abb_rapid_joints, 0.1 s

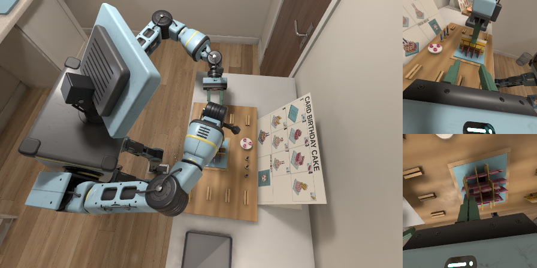R joints 134 0 -100 77 -72 84 74, 495 65 117, 0 0 -100, 1 -100 0, 1. L joints -48 109 66 106 -18 49 -86, 485 224 140, 10 -92 -38, -99 -11 -1, 44. Torso joints 397. Base. Camera 501 -273 898, -7 41 -91, 99 12 -3
T_ROB_R: MoveAbsJ [133.9,0.1,-100.0,77.2,-71.8,84.3,74.4], vmax, fine, tool0;
T_ROB_R: g_MoveTo 0.8;
T_ROB_L: MoveAbsJ [-48.0,108.7,65.7,106.3,-18.3,48.6,-86.0], vmax, fine, tool0;
T_ROB_L: g_MoveTo 44.1;
Set_torso [397.0];
Set_base [0.0,0.0,0.0];

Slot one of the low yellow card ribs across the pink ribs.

T_ROB_R: MoveAbsJ [133.6,0.2,-100.6,78.0,-72.5,83.6,75.5], vmax, fine, tool0;
T_ROB_R: g_MoveTo 0.0;
